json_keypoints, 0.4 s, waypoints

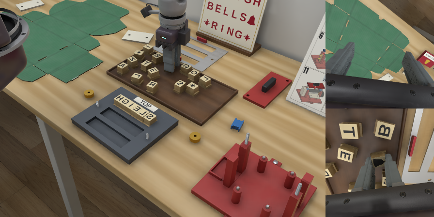R 523 -330 827, -1 0 -100, 98 -20 -1, 23. L 459 198 1052, 0 0 -100, 0 100 0, 94. Base. Camera -277 -563 1396, 71 23 -66, 30 -95 -1
{"right": {"points": [523.8, -330.1, 947.0, 501.9, -325.9, 827.2, 544.0, -334.3, 826.9]}, "left": {"points": [458.8, 198.2, 1172.0, 458.6, 255.3, 1052.1, 458.6, 141.3, 1052.0]}, "base": [0.0, 0.0, 0.000]}

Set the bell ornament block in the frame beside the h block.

{"right": {"points": [521.7, -329.8, 966.7, 510.9, -327.8, 846.8, 530.5, -331.7, 846.7]}, "left": {"points": [458.7, 198.0, 1172.1, 458.5, 255.3, 1052.2, 458.5, 141.3, 1051.9]}, "base": [-0.1, 0.0, 0.000]}
